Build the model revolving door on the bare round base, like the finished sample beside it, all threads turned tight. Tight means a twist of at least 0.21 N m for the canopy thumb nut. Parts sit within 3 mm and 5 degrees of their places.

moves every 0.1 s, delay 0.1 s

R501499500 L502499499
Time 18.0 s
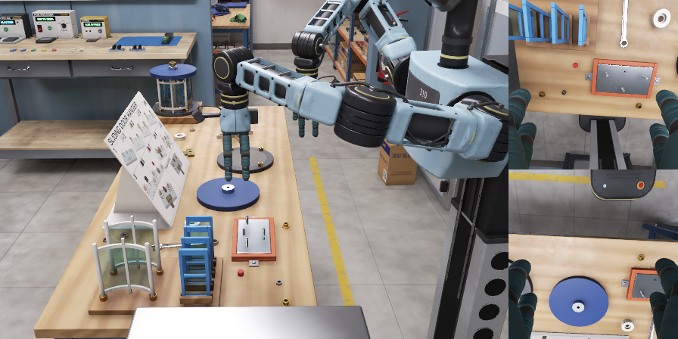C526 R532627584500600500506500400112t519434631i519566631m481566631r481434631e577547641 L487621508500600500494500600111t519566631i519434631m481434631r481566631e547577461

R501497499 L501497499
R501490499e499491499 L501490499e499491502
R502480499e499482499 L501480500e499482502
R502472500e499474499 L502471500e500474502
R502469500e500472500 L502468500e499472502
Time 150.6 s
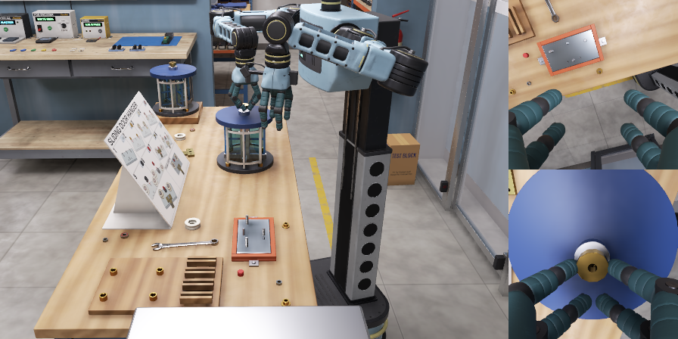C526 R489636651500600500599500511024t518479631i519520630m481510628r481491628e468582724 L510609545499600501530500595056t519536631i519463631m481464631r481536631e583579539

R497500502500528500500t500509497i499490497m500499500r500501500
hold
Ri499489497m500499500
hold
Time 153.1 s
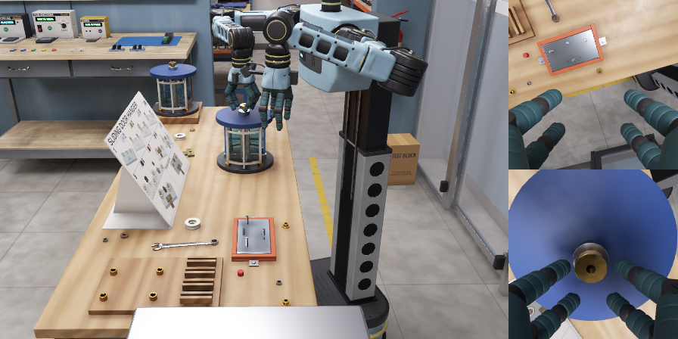C526 R487636651500600501593500464039t518472631i519527631m481522630r481477630e469582725 L510609545499600501530500595056t519536631i519463631m481464631r481536631e583579539

R512499503499428500500
R511499506500428500500m500502500e500496500
R510499508500428501500r500499500
R509500510500428501500
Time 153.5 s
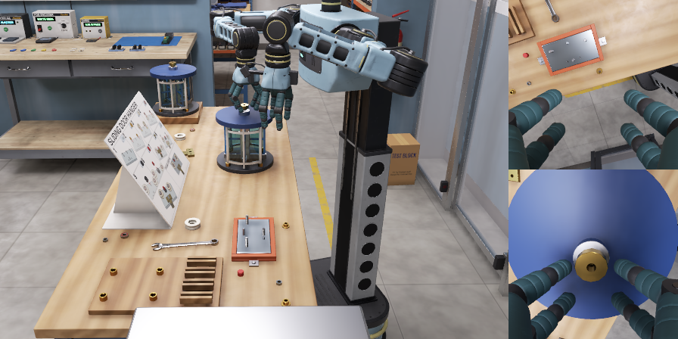C526 R491636651500600500590500545038t518473631i519527631m481526631r481474631e469582724 L510609545499600501530500595056t519536631i519463631m481464631r481536631e583579539

R507500511500428500500
R505500512500428500500
R502500513500427500500
R500500513500427500500
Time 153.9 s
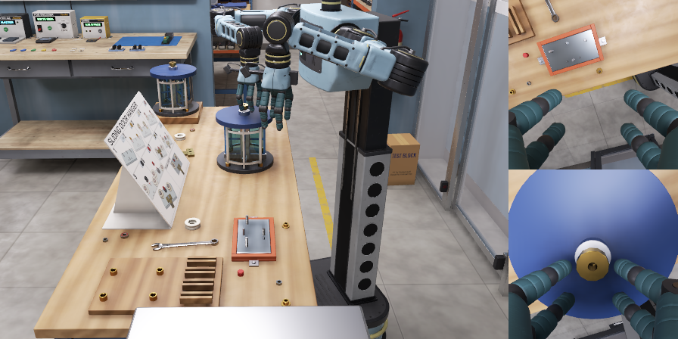C526 R493636654500600500528500596038t518473631i519527631m481527631r481473631e469581726 L510609545499600501530500595056t519536631i519463631m481464631r481536631e583579539

R497500513500428500500
R496500511500428500500
R494499510500428500500
R492499508500428500500e501496511
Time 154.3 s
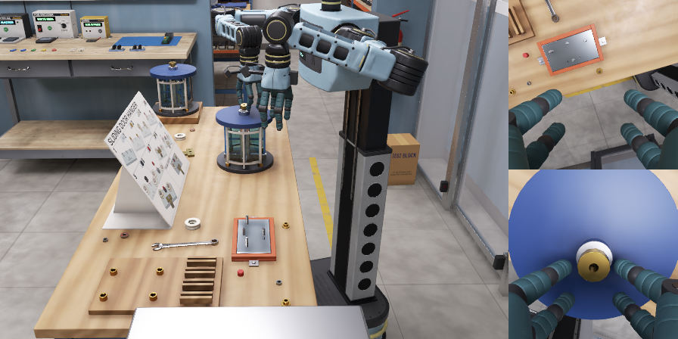C526 R492636658500600500447500585038t518473631i519527631m481527631r481473631e469581731 L510609545499600501530500595056t519536631i519463631m481464631r481536631e583579539

R490499507500428500500
R489500504500428500500
R489500502500427501500
R490500500500427501500
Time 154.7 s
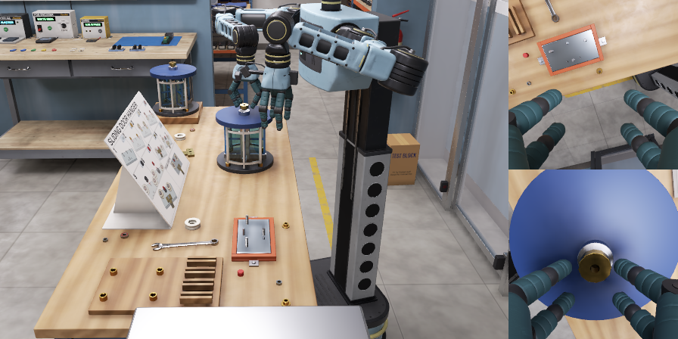C526 R489636660500600500402500519038t518473631i519527631m481527631r481473631e470581734 L510609545499600501530500595056t519536631i519463631m481464631r481536631e583578539

R490500497500427500500
R491500495500428500500
R493500494500432500500
R495499496500451500500
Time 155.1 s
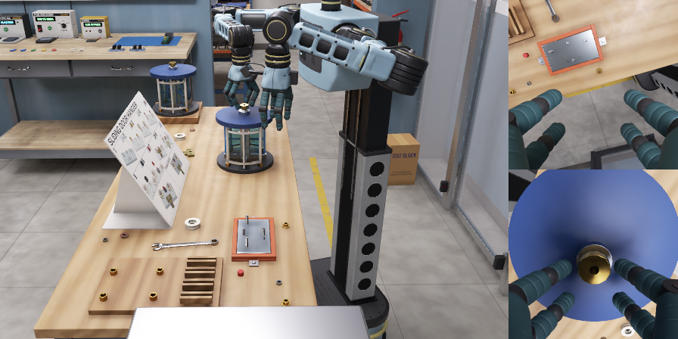C526 R486636659500600500420501440038t518473631i519527631m481527631r481473631e470581733 L510609545499600501530500595056t519536631i519463631m481464631r481536631e583578539

R498499498500473500500
hold
hold
hold
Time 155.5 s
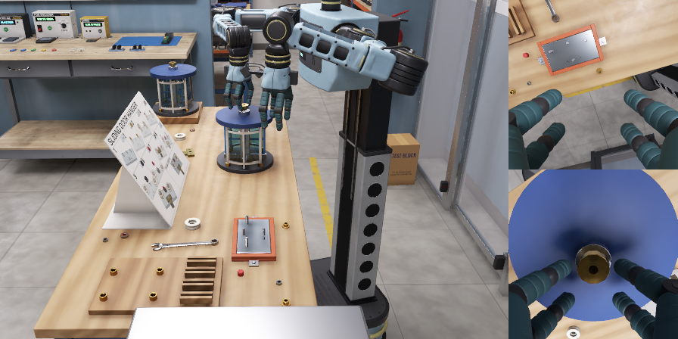C526 R484636657500600501453501412038t518473631i519527631m481527631r481473631e470581732 L510609545499600501530500595056t519536631i519463631m481464631r481536631e583578539

hold
R500500500499488500500
R500500498499479500500
R500500498500479500500
hold
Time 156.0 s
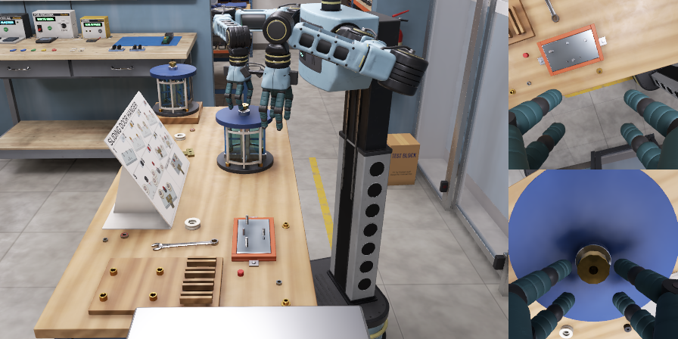C526 R484636657501600500462500407038t518473631i519527631m481527631r481473631e470581732 L510609545499600501530500595056t519536631i519463631m481464631r481536631e583578539

hold
hold
hold
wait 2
R500500502
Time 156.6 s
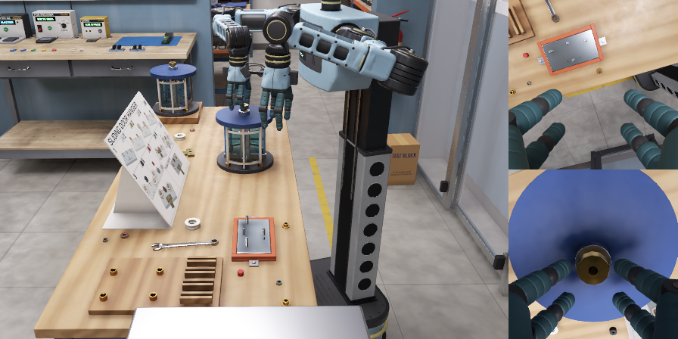C526 R484636657500600501472501404038t518473631i519527631m481527631r481473631e469581731 L510609545499600501530500595056t519536631i519463631m481464631r481536631e583578539

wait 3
R501499501499498500500t500505500i500495500m500496500r500505500
R501499501499496500500
R501500501500498500500t500505500m500495500r500505500
R501500502500502500500t500505500i500496500m500496500r500505500
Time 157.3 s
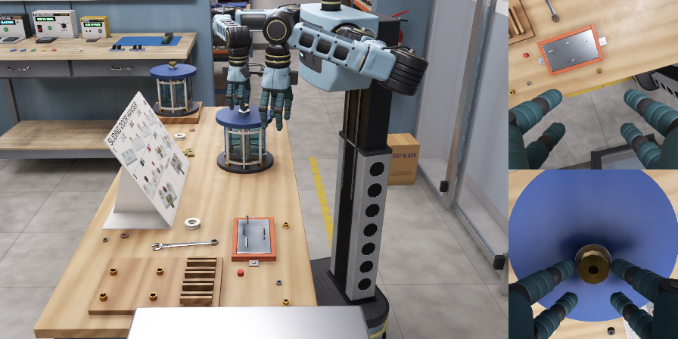C526 R484636657501600500475500403030t518477631i519523631m481524631r481477631e469581732 L510609545499600501530500595056t519536631i519463631m481464631r481536631e583578539

R501500502500505500500t500504500i500496500m500496500r500504500
R501500503500507500500t501500500i500501500m500496500
R501500504500513501500t500509497i500485495m500486496r500514495e500496501
R502500505500523501500t500519492i500471487m500474488r500527487
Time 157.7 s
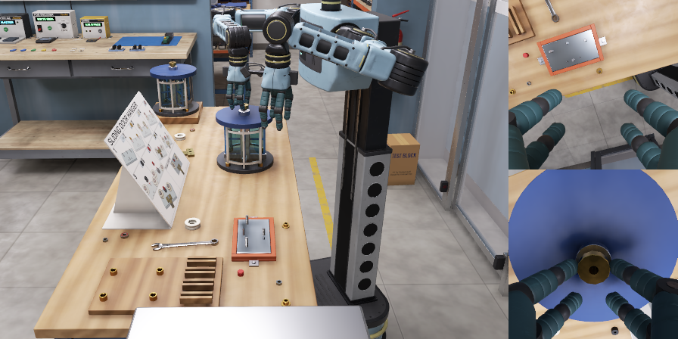C526 R484637657501600500469500405027t519479631i519523631m481520631r481481631e469581732 L510609545499600501530500595056t519536631i519463631m481464631r481536631e583578539

R504499507500541500500t500523489i500465482m500470483r500531482
R506499508500556500500t500516494i500473489m500486493r500514493
R508499509500567500500t500509497i500483494m500499500r500501500
R510499508500571500500t500506499i500487496m500503502r500497502
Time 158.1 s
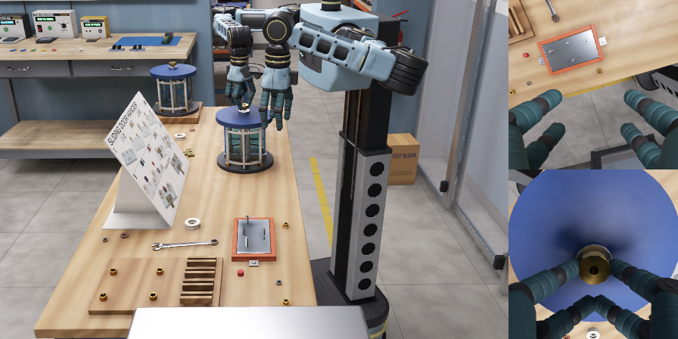C526 R485637659500600500429500429023t518481630i519521631m481506626r481495626e470581733 L510609545499600501530500595056t519536631i519463631m481464631r481536631e583579539

R511499506500572500500t500507498m500501501r500499501
R512499504499572500500i500485495m500499500e500499500
R512500502499573500500t500509497m500498499r500502499e499497497
R512500499499573500500e499498495
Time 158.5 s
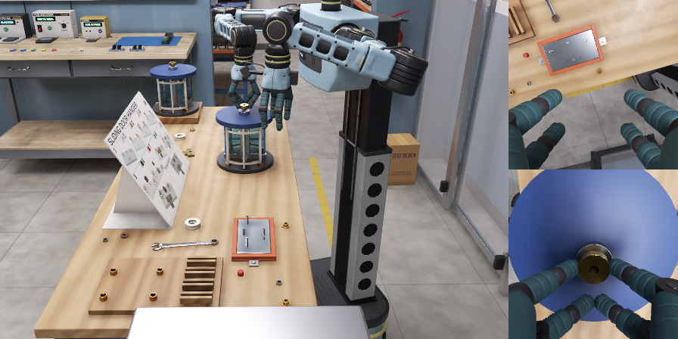C526 R488637660500600500400500504024t518481631i519521631m481508627r481493627e470581734 L510609544499600501530500595056t519536631i519463631m481464631r481536631e583579539

R511500497500573499500m500499499r500501499
R510499495500573499500t500508497i500486495m500500499
R509499493500573499500m500501500r500499500
R507499492500572500500
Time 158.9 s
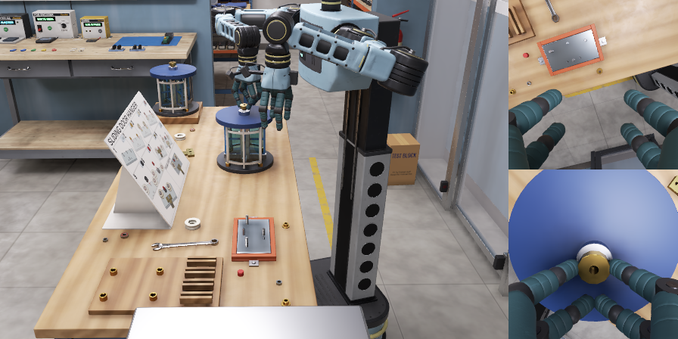C526 R492637658500600500436500577024t518481630i519521631m481508627r481494626e469581732 L510609545499600501530500595056t519536631i519463631m481464631r481536631e583579539

R505499491500572500500t500509497i500483494m500497499r500502499
R503499491500572500500t500511496i500481493m500495498r500505498
R500500491500573500500t500512496i500480492m500494497r500506497
R498500491500573500500t500514495i500479492m500493497r500507497
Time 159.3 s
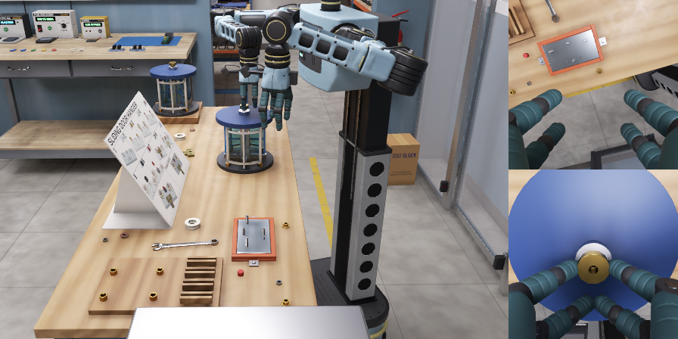C526 R492637655500600500513500599024t518480630i519520631m481507626r481494626e469582728 L510609545499600501530500595056t519536631i519463631m481464631r481536631e583579539

R496499492500573501500t500514496i500480493m500494498r500506498e499498492
R494499493500573501500t500513496m500495498
R493499495499573500500
R491500496499573500500t500512496i500483494m500497499r500503499
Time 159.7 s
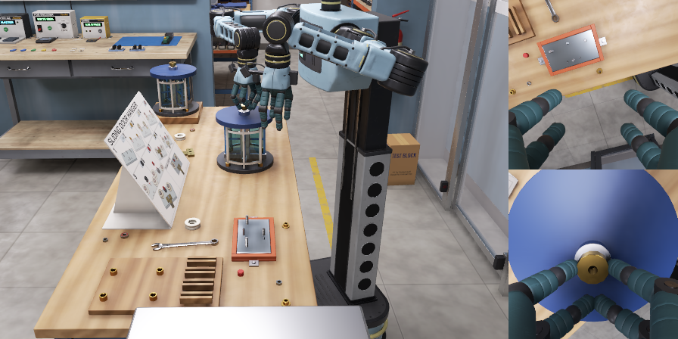C526 R491637652500600501582500557023t518480631i519520631m481507627r481495627e469582725 L510609545499600501530500595056t519536631i519463631m481464631r481536631e584579539

R491500499499573500500t500511497i500485495m500499500r500501500
R490500501500573500500t500510497i500487495m500500501r500500499
R490499503500573500500t500509498i500488496m500501500r500499500
R491499505500569500500i500489496m500501500r500499500
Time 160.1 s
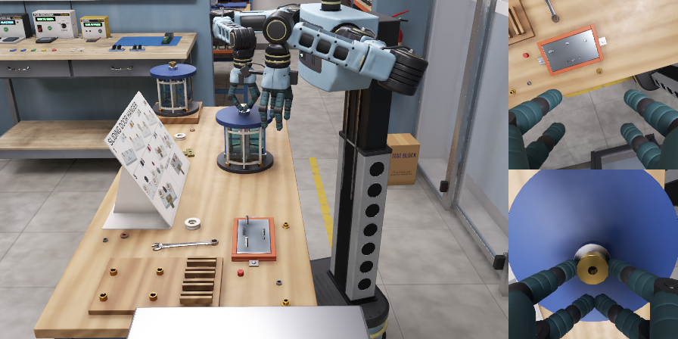C526 R487637651500600500597500477024t518480631i519520631m481508628r481494627e469582725 L510609545499600501530500595056t519536631i519463631m481464631r481536631e584579539

R494499505500549500500t500508498m500501500r500499501
R498500504500527500500i500489497r500499501
R500500502t501507498i500491497m500503501r500497501
Rt501504499i500495499m500507502r500494502
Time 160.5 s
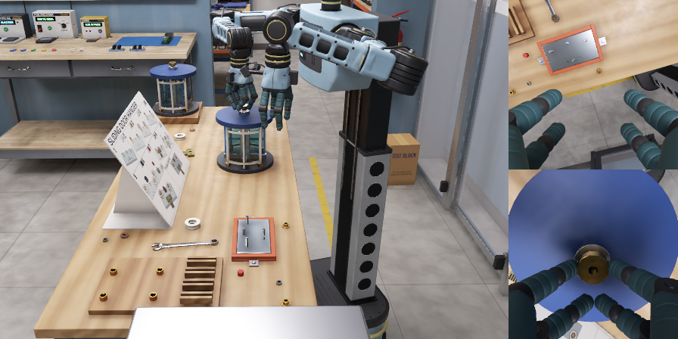C526 R485637652500600500572500430024t518480631i519520631m481509628r481492628e469583727 L510609545499600501530500595056t519536631i519463631m481464631r481536631e583579539

Rr500494502
Rt500505498i500494498m500504501r500497501
R500499502500507500500t500508498i500489497m500497499r500503499e500497500
R499500504500520500500t500511497i500486495m500492497r500508497
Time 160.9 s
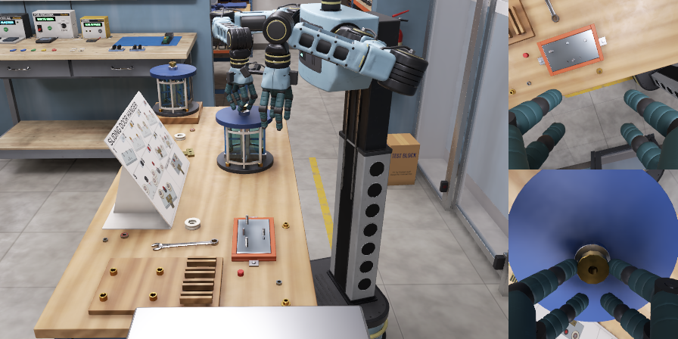C526 R485637652500600500571500430025t519480631i519521631m481515629r481488629e469583727 L510609545499600501530500595056t519536631i519463631m481464631r481536631e583579539

R498499504500525500500t500513495i500481493m500488495r500511495
R499500503499519500500t500509497i500488496m500497499r500503499
R500499502t500505499i500492498m500505502r500495502
Rt500504499i500493498m500507503r500493503
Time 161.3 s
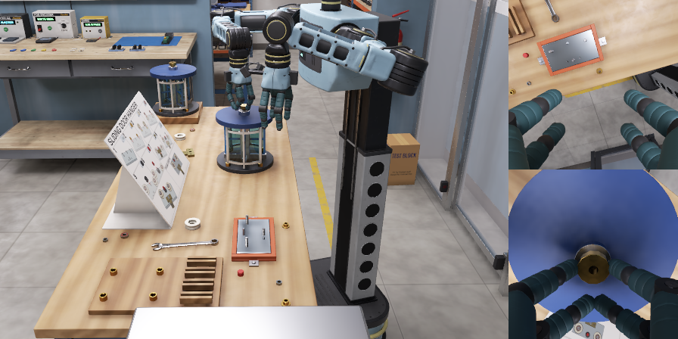C526 R484637653500600500553500415024t519480631i519521631m481508627r481494627e469582728 L510609545499600501530500595056t519536631i519463631m481464631r481536631e583579539

R501499501500501500500t500505499i500492498m500504502r500496502
R501500501t500505499i500494498m500503501r500496501
Rt500506499i500492498m500501500r500499500
Rt500505499i500494499m500499500r500501500
R501500501500497500500t500502500i500498500m500499500r500501500
